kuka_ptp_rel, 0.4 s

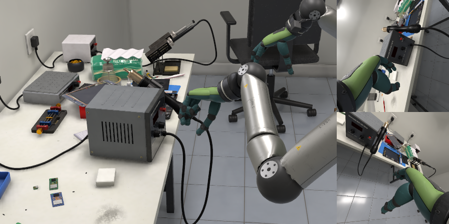R joints 40 30 -32 114 32 -95 32, 552 -159 200, 0 0 -100, 99 17 0, 96, tips 15 -12 123, 21 106 124, 4 106 125, -13 107 122, -28 104 102. L joints 38 36 -46 111 6 -83 28, 592 215 153, 26 39 -88, -96 21 -19, 37, tips 15 -21 124, 24 -72 126, 6 -74 125, -10 -40 66, -21 -39 60. Camera -164 1314 852, 54 -71 -44, -80 -59 -3

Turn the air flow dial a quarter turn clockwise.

L: PTP_REL {A1 1.41, A2 -3.19, A3 -8.73, A4 -4.44, A5 -11.20, A6 6.15, A7 -5.46}
L: GRIP(27.6)
L: SET_thumb({thumb_x 0.0, thumb_y -4.6, thumb_z -0.2})
L: SET_index({index_x 0.1, index_y 1.2, index_z -0.2})
L: SET_middle({middle_x 0.0, middle_y 0.8, middle_z -0.3})
L: SET_ring({ring_x 0.0, ring_y -0.9, ring_z 0.2})
L: SET_little({little_x 0.8, little_y 0.0, little_z -0.2})
